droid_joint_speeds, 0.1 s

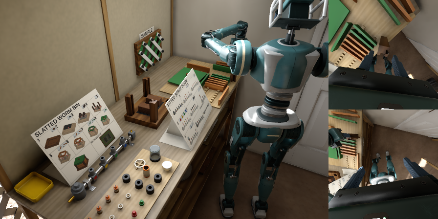R joints 143 25 -112 88 -43 97 -123, 404 -103 1332, 0 0 -100, 0 -100 0, 110. L joints 86 28 -82 83 -94 96 61, 521 125 1068, -1 0 -100, 12 -99 0, 52. Torso joints 488. Base. Camera -1196 511 1835, 80 7 -59, 7 -100 -1

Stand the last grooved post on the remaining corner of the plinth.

[0.00, -0.01, 0.00, 0.00, 0.00, 0.00, 0.00, 0.00, -0.06, 0.01, -0.03, 0.01, -0.04, -0.06, 0.00, 0.53, 0.000, 0.000, 0.000, 0.00]
